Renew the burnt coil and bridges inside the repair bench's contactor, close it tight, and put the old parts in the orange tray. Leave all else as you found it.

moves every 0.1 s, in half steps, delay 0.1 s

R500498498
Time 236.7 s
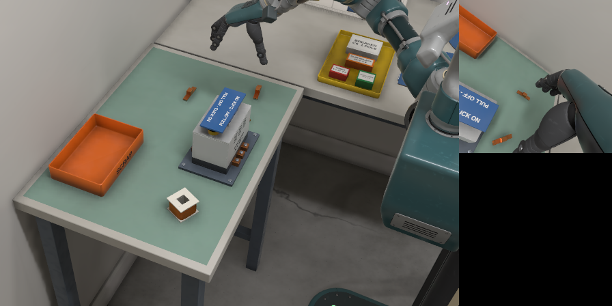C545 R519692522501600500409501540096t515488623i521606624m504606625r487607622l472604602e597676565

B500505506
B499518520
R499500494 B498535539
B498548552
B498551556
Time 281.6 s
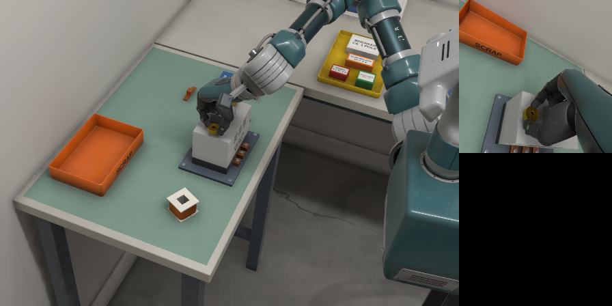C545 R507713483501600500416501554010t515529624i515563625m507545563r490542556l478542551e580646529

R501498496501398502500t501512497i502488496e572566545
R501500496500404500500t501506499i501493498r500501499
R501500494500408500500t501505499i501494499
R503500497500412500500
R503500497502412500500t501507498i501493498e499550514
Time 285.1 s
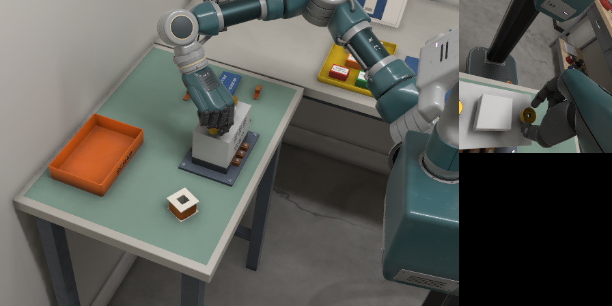C545 R507711482500600500563500422017t516523625i516566625m507545563r490543556l478542551e562656525

R502496500500614500500
R500498498500614500500t499500500i500501501m500499504r500499502l500499501
R500500498500612500500i500502501m500498507r500498506l501498505
R500500498501610502500i500503501m499499508r500499504l500499504
R500498498501604502500m499500506r500498504l500499503
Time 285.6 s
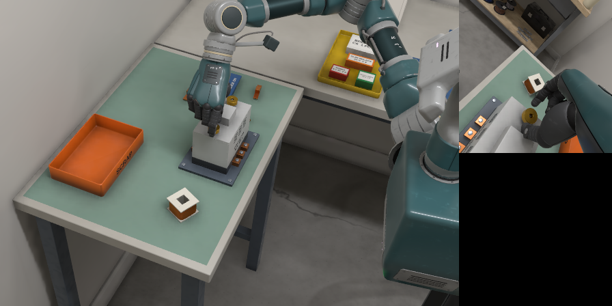C545 R507711482501600500467500406017t516523624i516568625m507543568r490541559l478540554e584662538

R501498496500596502500m500501504r500499505l500500502
R501498496500588502500m500500502e541480501
R500498498500584502500m500500502l501500502
R500498498500584500500r500500502e508490500
R500500498500586500500l500500502e485506501
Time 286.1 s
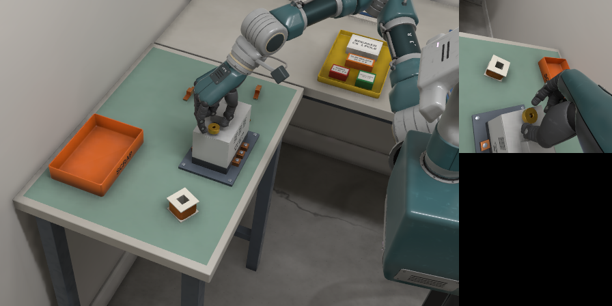C545 R507711482500600500408500461018t516523624i516570626m506543573r490540565l479540557e597658539

R500500500500588500500l500500502e467510499
R500498500500594502500
R500498500500602502500
R500498498500608500500
R500498498500612500500
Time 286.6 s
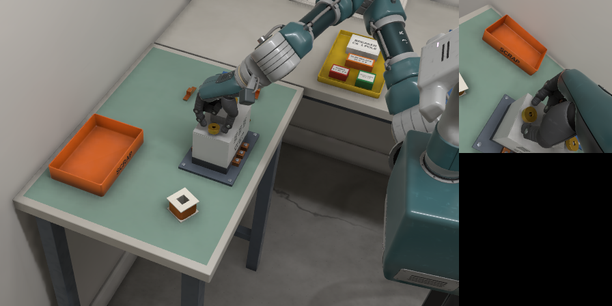C545 R507711483500600500410500543018t516523624i516570626m506543574r490540566l478540559e587655536

R502500500500614500500e413446431
R504500501500614498500e421448424
R504500501499612498500e429460426
R504502499499612498500
R504508499500612498500e441490443
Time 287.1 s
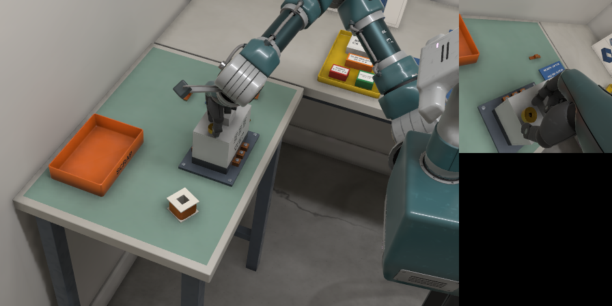C545 R507711483499600499489501599018t516523624i516570626m506543574r490540566l478540559e566641519

R505508497500612498500e454484442
R504506499500596500500i499503500e469488458
R504504499500554500500i498504500
Ri498505500
hold
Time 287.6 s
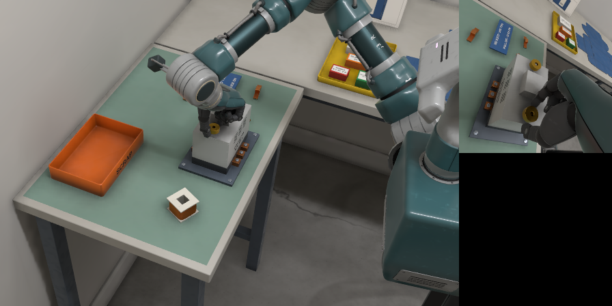C545 R507712483500600501560499580016t516523625i515566625m506543574r490540566l478540559e555638507

Ri499506501
R502502500t500505500i500499501
Rt499511500i500492501
Rt499504499i500497499
Rt500509497i501492497m500500498r500501498l501500499
Rt502516495i502487495m500500497r500500497l501500497
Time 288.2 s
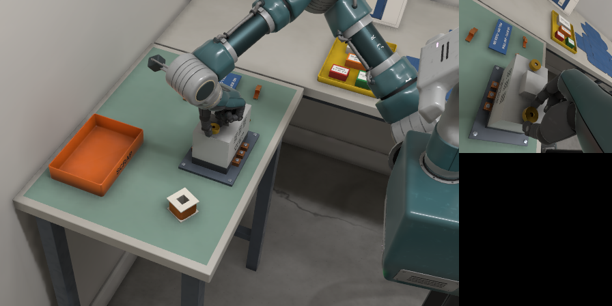C545 R507713483500600500560500580012t515526625i515563625m506543574r490540566l478540559e555639507

Rt502519494i502485495m500500497r500500497
R502500499500484500500t502519495m500500497r500500497l500500498
R500500498500440500500m500500497r500500497l500500498
R500498498500402500500m500500497r500500497l500500498
R500498498500386502500i503485495m500500497r500500497l501501498e551496545
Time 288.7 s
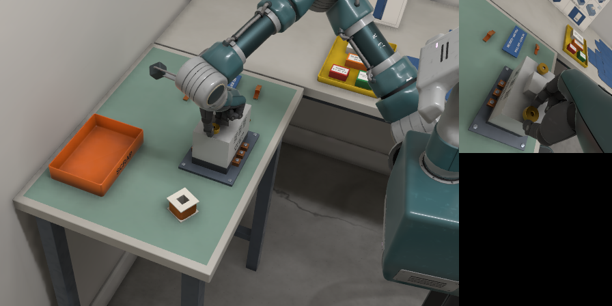C545 R507713483500600500535500594009t516529624i515562625m506544569r490540561l479540555e557638509

R500500498500384502500t501516495i502486495m500500497r500500497l500501498
R499498496502384500500t501518495i503485495m500500497l500501498
R499498496502384500500m500500497r500501498l500500498e578532571
R499498496502384500500t500516495i502486495l500501498
R499498494502386500500t500510497i501491497m500501498r500501498
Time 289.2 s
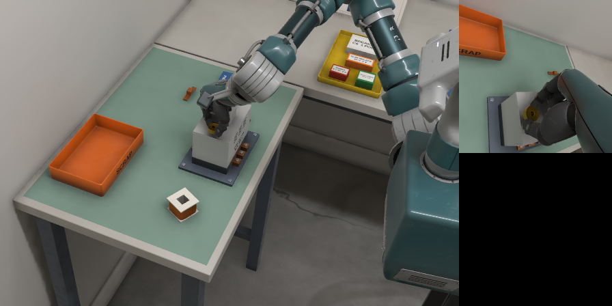C545 R507713483500600500436501577009t516529624i516563625m507544564r490540558l479541552e573641524

R499498494500390500500t500506498i501493498r499501499e585570567
R501498496500394500500r499501499
R501498494500402502500r500502499
R501500494500408502500
R501498496502410500500
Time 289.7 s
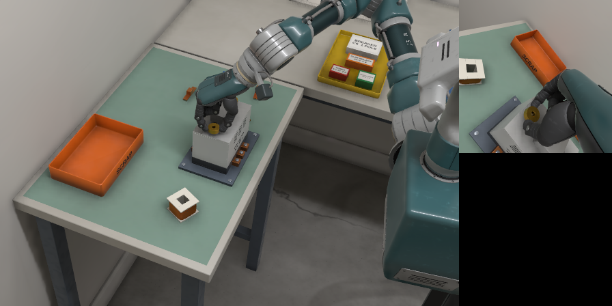C545 R507713482501600500400501492011t515528624i515563625m507545563r490542556l478542551e593658539

R503498497502410500500e505554515
R503498497500410500500e487562513
R502500499500404500500e468560507
R502500499502398500500t500510498i501492498e448542496
R502500499502390500500t499512497i501490497
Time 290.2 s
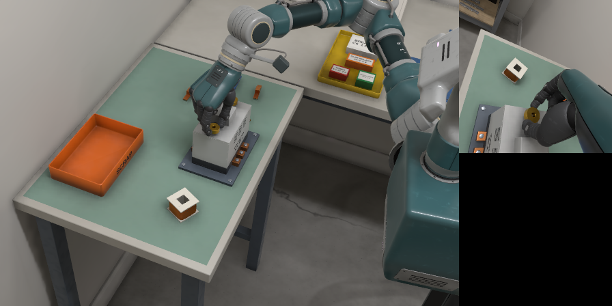C545 R507712482501600500439500421010t517528624i516562625m507545563r490543556l478542551e591672542

R502498499500386500500t499514496i501488496
R500498498500382500500t499515496i502486496
R503500497502382499500t500517495i503484495e403494457
R503500497502382499500t499517495e405484449
R503498497504382499500
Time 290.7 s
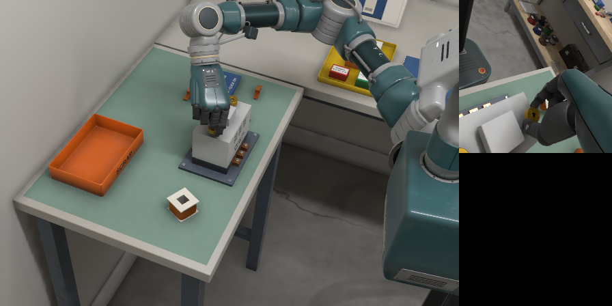C545 R507712483500600499536499407009t517529624i516562625m507545563r490543556l478542551e571675536

R503498497504386499500e420486445
R503498497504390499500e440462447
R503498497504388501500e456418441
R503498495504386501500e471388432
R503496497504408499500e482412443
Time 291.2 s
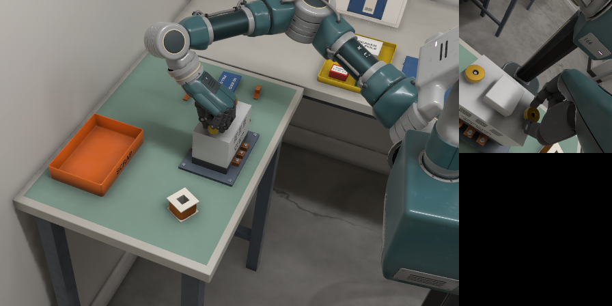C545 R507712483499600499598501482009t517529624i516562625m507545563r490543556l478542551e554665523

R503496497504452499500
hold
hold
hold
R503490497502504499500
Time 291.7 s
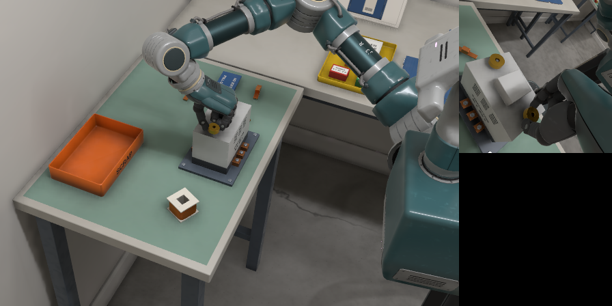C545 R507712483500600499599500512009t518529624i517562625m507545563r490543556l478542551e552654516

R503484497502512499500e503488497
R503480497504530501500t496518494e508486500
R504478499504548501500t498514496i501487496e514492509
R505476505502556500500t500508498i500493498e519496517
R508472510500556500500t502506499i500494498e530494523
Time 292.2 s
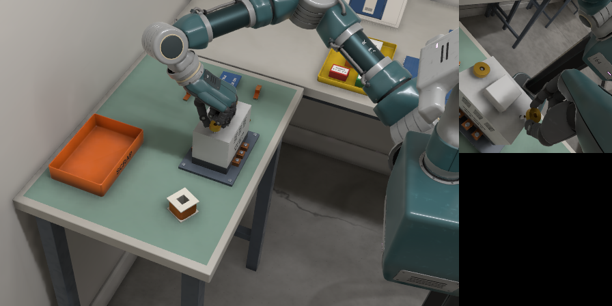C545 R508708482500600500599500487009t513530624i516562625m507545563r490543556l478542551e553652516

R522472530500562500500t503506499e549496538
R537478552500570500500e575504558
R549490571500576500500e597514570
R554504576500580500500e608538576
R554514576500582500500e614556574
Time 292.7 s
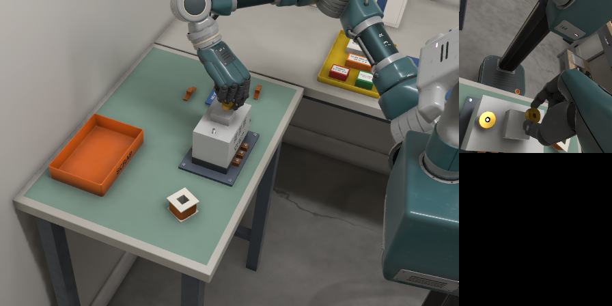C545 R516704495500600500573500431010t515528624i515563625m507545563r490543556l478542551e569652528

R552520576500582500500t500509498i501492498e617568564
R551526573500582500500i501493498e622574551
R551532571500584500500t501510497i502491497
R549538571500584500500t502512497i502489497
R548544568500582500500t502514496i502487496
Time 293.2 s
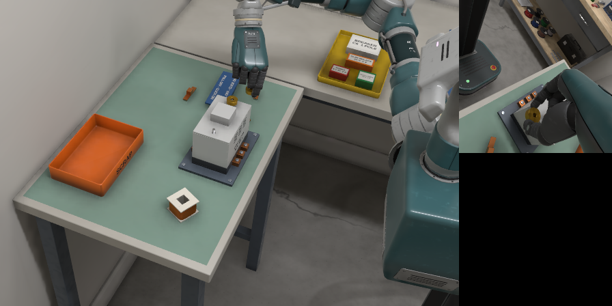C545 R529710515500600500505500400009t515529624i516563625m507545563r490543556l478542551e601670543

R545552564500582500500t502515495i502486495
R542560557500582500500t502517495i502484494
R538568550500584500500
R531574542500582500500t502516495e587586469
R520572527500572500500e567572468
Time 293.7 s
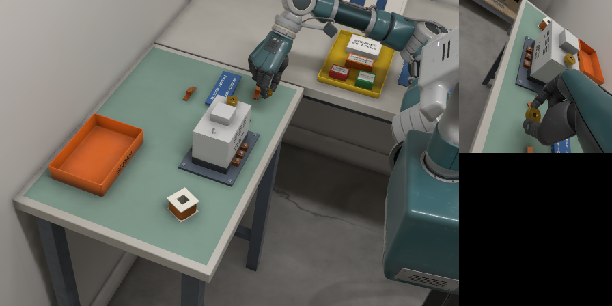C545 R540726531500600499435500424008t515530624i515562625m507545563r490543556l478542551e629693542

R511564513500558500500
R505548503502536500500
R502532500502516500500
R500516498t501514496i502487496
R500506498t500508498i501493498
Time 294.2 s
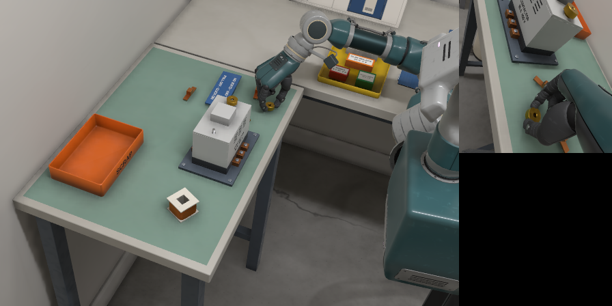C545 R542740534500600500412500452008t515530624i515562625m507545563r490543556l478542551e641704536

Rt500507498i501494498
Rt501509498i501492498
Rt501508498i501493498
Rt500503500i500497500
Rt500499500i500501500
Rt500499500i500501500
Rt500498500i500502500
Rt500497500i500502500
Rt500493500i500506500m500500502r500499501l500499501
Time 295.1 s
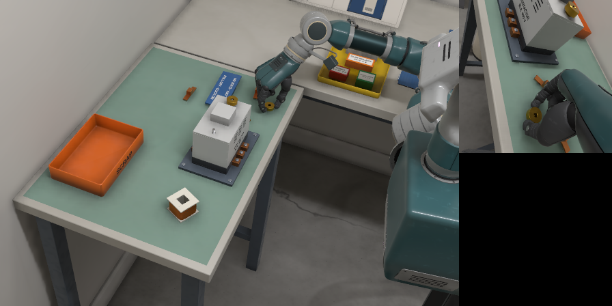C545 R542740534500600500412500453011t515528624i515564625m507545563r490543556l478542551e642704535

Rt500492500i500508500m500499506r500499502
Rt500492500i500509500r500498506l500498505
Rt500494501i500507501m500500506r500499504l500499504
Rm500500506
Rt500505500i500497500r500499505l501499504
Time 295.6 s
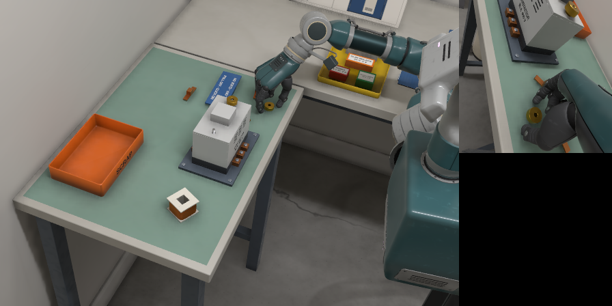C545 R542740534500600500412500452023t515520624i515573625m507544569r490541561l478540555e642704535

R500498498500502500500t501514498i501488498m499500500r500500502l501500502
R500478498500508500500t502521496i502481496m500500497r499501499l501501499
R499456496500520500500t500497500i500502500m500500501r500500502l500500502
R496446491500548500500t499490502i499509502r500500502l500500502e505506495
R491448486500574500500t499488502i499510502l500500502e510506494
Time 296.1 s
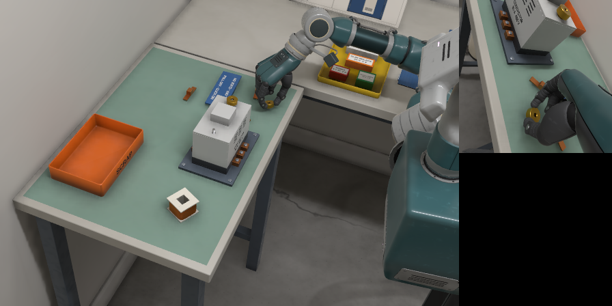C545 R542736534500600500409500459008t516531623i516565624m506544571r490541563l479540557e642704535

R486452480500586500500t499495501i499504501r500500502l500500501e498494501
R483456478498588500500t500499500i499500500e481478512
R477456474498590500500e462464524
R475458474500590502500e442448530
R474460471500590502500t500501500e420428535
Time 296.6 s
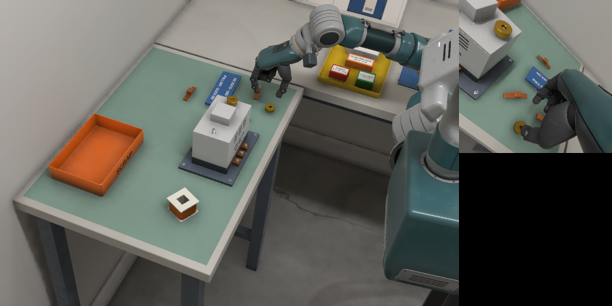C545 R538724530501600499405501531023t515521625i515573626m506544574r490540566l478539560e639700537

R474462469500590500500i500499500e398412532
R473464467498590500500e382408522
R473462467500590500500e375404510
R473466467498590500500e372406493
R473468465498590500500e378408478
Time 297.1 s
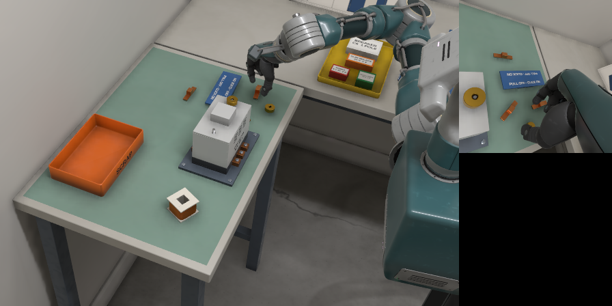C545 R531714522499600500457500590022t515521625i515573626m506544574r490540566l478539560e612678544

R471470465498590500500e390394460
R471472465500590498500e404382443
R471472465500590500500e415394433
R470478462500590500500e423422435
R471492465498586500500e429452445
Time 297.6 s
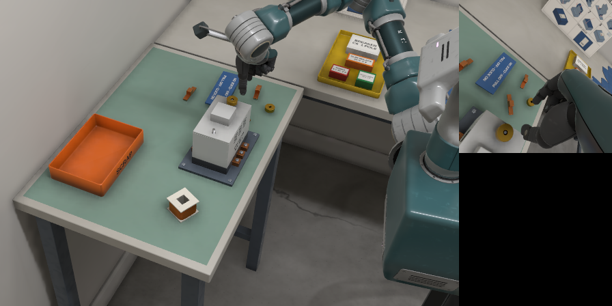C545 R523706514500600500536500593022t515521625i515573626m506544574r490540566l478539560e583650533

R473506467498580500500e439468451
R483516478500562500500e460472458
R494520488500540500500e478456452
R501512496500520502500e494462466
Re499482485
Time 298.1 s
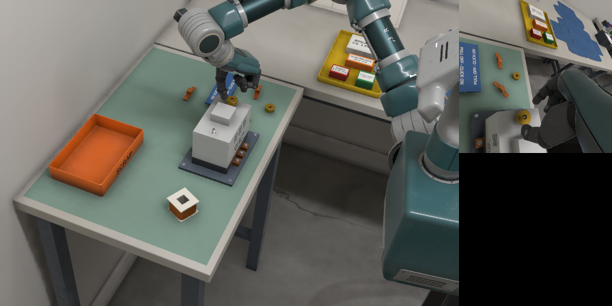C545 R517708508501600500584499554022t515521625i515573626m506544574r490540566l478539560e570639519

hold
hold
R503510497t500501500i500498500
R503518497t500506499i501493499r500500499l501500499
R502522499t500502500i500498500l501500500e492504498
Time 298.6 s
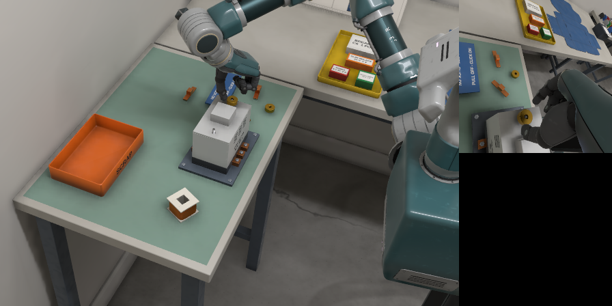C545 R517709508500600500586500552021t515522625i515572626m506544574r490540566l478539560e569636517

R500518498e493500496
R501510496e497500497
hold
hold
hold
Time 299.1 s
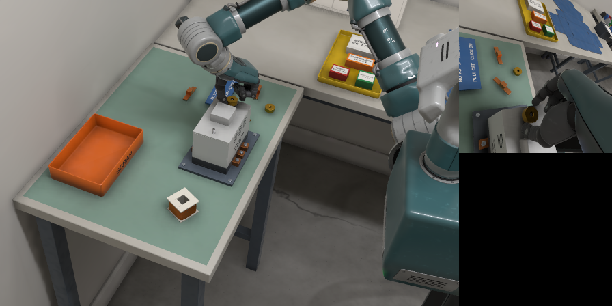C545 R517714508500600500586500552018t515524625i515570626m506544574r490540566l479539559e568637517

Rt500506500i500493500
Rt500512500i501488500
Rt501508498i501491498l500500499
Rt502518494i503485494m500500497r500500497l500500498
Rt503529488i504475487l500500497
Rt504532487i505473487m500500497r500500497
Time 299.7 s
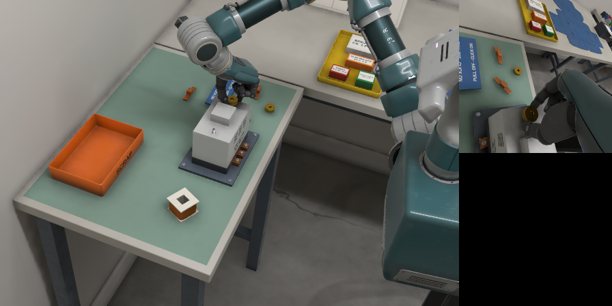C545 R517713507500600500586500552010t515527625i516562625m506544573r490540565l479539559e568637517

R501498502500490500500t504533486i500472486m500500497r500500497l501500498
R501496502500470500500t510531488m500500497l501501498
R502496499500454500500t512532487i502473487m500500497r500500497l500501498
R503496497502446500500t512533486m500500497l500500498
R502498499502442500500i503474488m500500497r500500497l500500498
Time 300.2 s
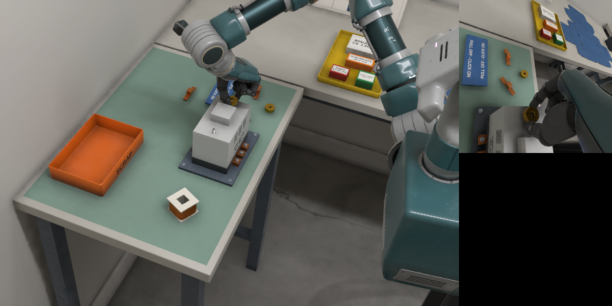C545 R517714508500600499575500567009t512529624i517561624m506544568r491540560l479540555e570636518

R502498499502436500500
R502498500502432500500t505533486m500500497r499501498l500501498e534518532
R500498500502428500500
R500498500500442500500t503532487i504472487m500501498e534530539
R500498500502470500500r500501499l500501499
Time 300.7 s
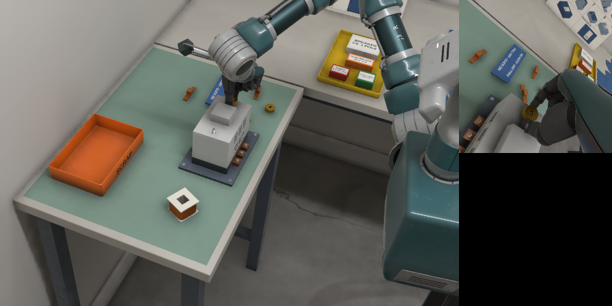C545 R517714508500600500525500597009t518529624i517562625m507544564r490541557l479541552e578639524

R500498500502490500500
hold
Rr500502499
R500498498500478500500t502528489i504476490e516518518
R499498498500434500500t502525490i503479491e546556550
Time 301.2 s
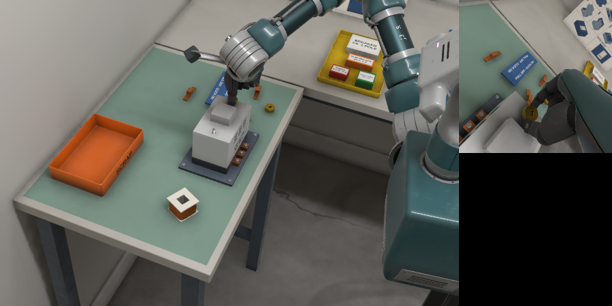C545 R517714508500600500511500599009t518529624i516562625m507545563r490542556l478542551e580641527

R499498498500402500500t501523492i503480492e572592570
R499498498500392502500t501521493i503481493e587610569
R499496498501390502500t501520494i503482494e596612557
R499496496502388500500t501519494i503483494
R499498496502390500500t501519494
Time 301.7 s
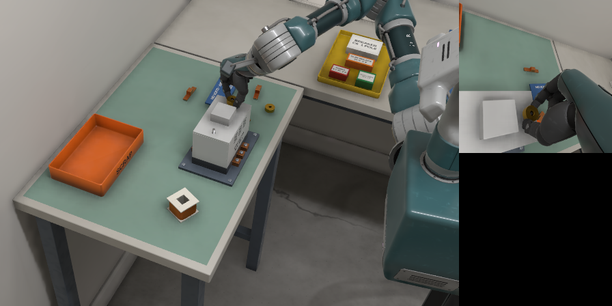C545 R517714508500600499436501577010t517529624i515563625m507545563r490543556l478542551e598663541

R501498494502394500500t501518494
R501498494502398500500
R501498494500400500500
R503498495500402500500t502517495i503483494
R503498495500402502500t502516495
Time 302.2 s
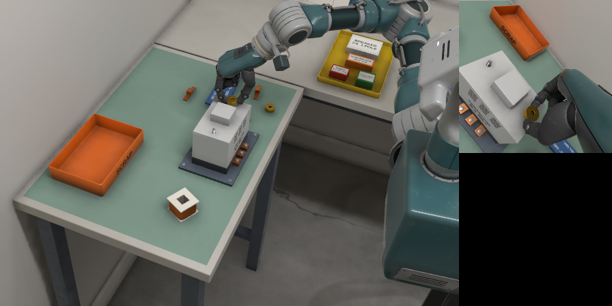C545 R516713508501600500400501493009t515530624i515563625m507545563r490543556l478542551e614679544

R503498495500402500500
R505498495500398500500
R506498493500392500500
R506498493500388500500e424466493
R508498494502386500500e415460487
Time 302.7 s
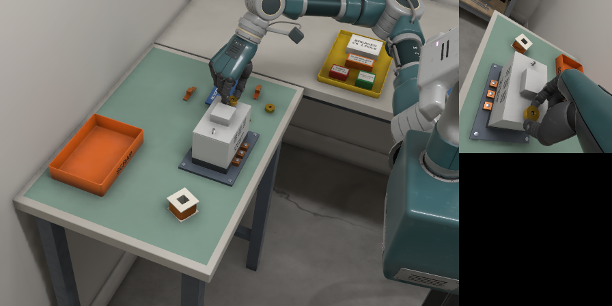C545 R516713507500600500444500417009t515530624i515563625m507545563r490543556l478542551e606676544

R508498494502386499500e406464480
R507498496502386499500e403474476
R507498496502386499500
R507498497502388499500e413474466
R507498497503388497500
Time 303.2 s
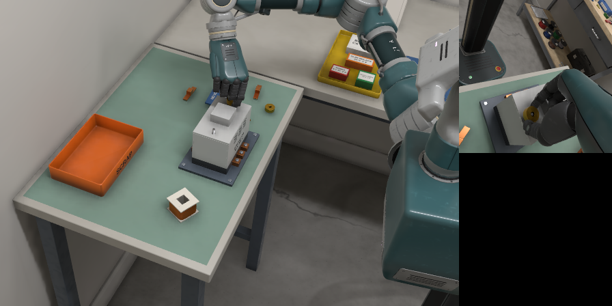C545 R517713507499600499541500409010t515528624i515562625m507545563r490543556l478542551e583668539

R506498499505388497500t503519494i502486495e435468462
R506498499504386499500e449440455
R506496501504388499500e464422451
R504496501504420499500e479444464
R504496501502462499500
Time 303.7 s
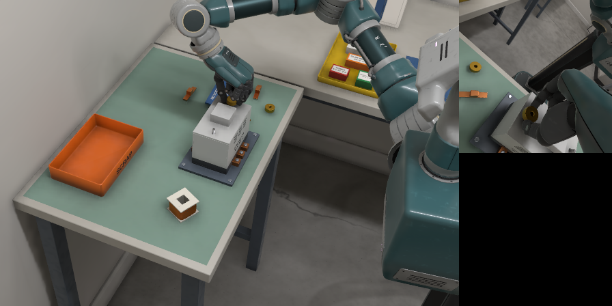C545 R517713507499600499599501486010t516528624i515562625m507545563r490543556l478542551e569656529

R504498501502490499500
R504498501t500518494
Rt500517496i502487496
R504498499502518500500t500507498i501494498
R504498499502540500500t501500500i500501500e507502504
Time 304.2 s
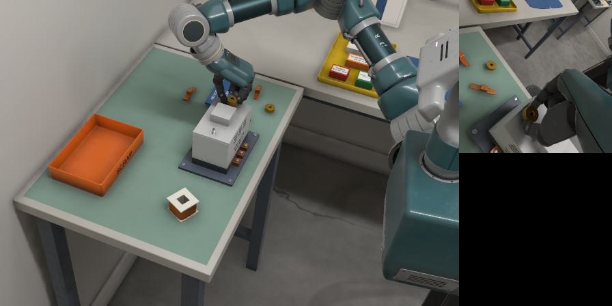C545 R517713507500600499600500503010t516528624i515562625m507545563r490543556l478542551e567653527

R504496499502570500500t501499500
R503494497502598500500t502499500i500502500
R503494497500614500500t501499500i500502500e548538542
R502492499498618500500t501498499i500503500e564550550
R502492499498620500500e577552549
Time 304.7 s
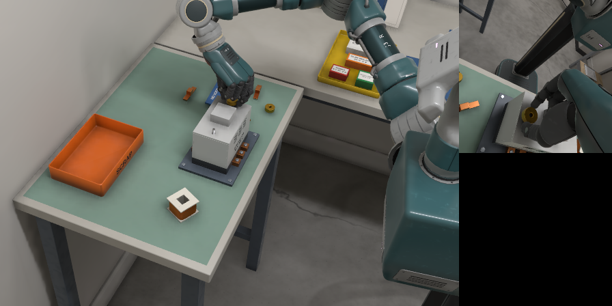C545 R517713507500600500579501439015t516524624i516564625m507545563r490543556l478542551e574657532

R501494496500620500500e589550543
R501494496500620500500t500500501i500502500m500499505r500499502l500500502
R500496498500618500500t499501501i499503501m500499506r500498506l501498505
R500498498500618502500i500503501m500500506r500498504l500498503
R500498498500616502500m500500506r500497504l501498505
